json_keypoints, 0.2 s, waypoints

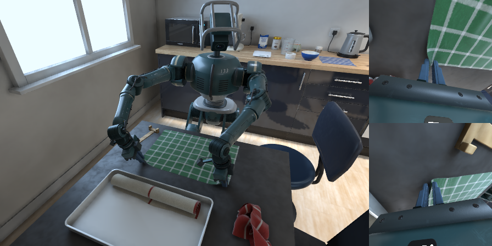R 547 -260 18, -30 29 -91, -95 -23 23, 11. L 590 151 24, -14 19 -97, -98 10 16, 10. Base. Camera 1214 147 705, -81 -23 -54, -27 96 0
{"right": {"points": [582.2, -294.8, 126.8, 561.4, -256.5, 14.0, 532.1, -263.4, 21.2]}, "left": {"points": [606.7, 128.2, 140.8, 575.2, 152.7, 26.6, 604.4, 149.7, 21.8]}, "base": [0.0, 0.0, 0.000]}

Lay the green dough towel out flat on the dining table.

{"right": {"points": [586.5, -300.9, 126.5, 571.0, -260.1, 13.0, 533.1, -269.1, 22.0]}, "left": {"points": [612.0, 132.0, 141.0, 575.4, 157.1, 27.7, 614.5, 153.0, 21.2]}}
